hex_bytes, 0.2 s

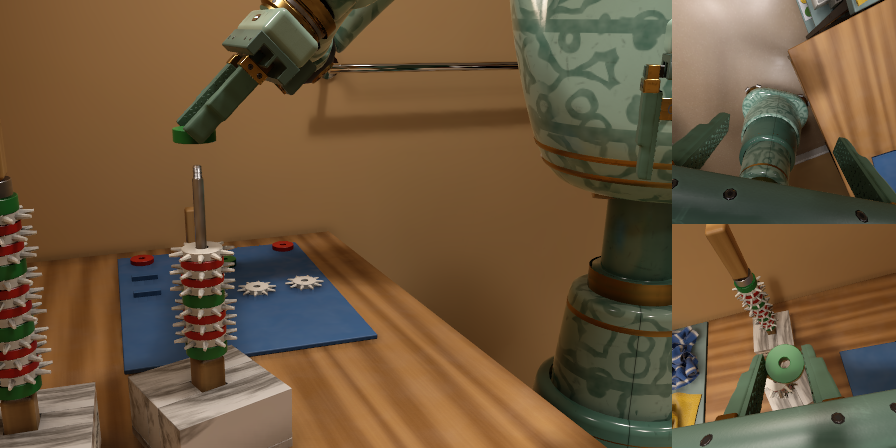R -126 84 615, -67 71 -24, -34 0 94, 38. L 325 111 557, 0 100 0, -95 0 30, 110. Base. Camera 393, 0 28 96, 100 -1 0

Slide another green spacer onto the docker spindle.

7E770A82E800800800FFF800800800800800800000800800800
